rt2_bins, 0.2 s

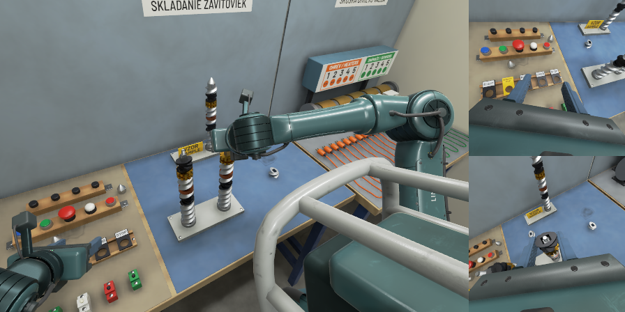R 497 -77 270, 73 -20 -65, -26 -97 1, 39. L 451 296 144, 70 -29 -66, -37 -93 1, 62. Base. Camera 61 175 651, 65 -41 -64, -48 -87 7

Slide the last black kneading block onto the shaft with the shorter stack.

0 128 128 115 128 128 128 189 128 128 128 128 128 128 112 128 128 128
